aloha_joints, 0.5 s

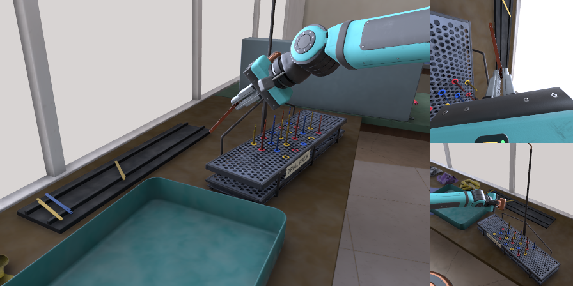R joints 5 -10 114 27 28 37, 718 -3 204, 77 16 -62, 52 42 74, 7. Base. Camera 189 600 438, 65 -65 -39, -70 -72 2
[0.079, -0.173, 1.986, 0.479, 0.497, 0.648, 0.07, 0.000, 0.000, 0.000]

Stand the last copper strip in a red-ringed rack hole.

[0.292, -0.286, 2.066, 0.902, 0.521, -0.534, 0.05, 0.000, 0.000, 0.000]
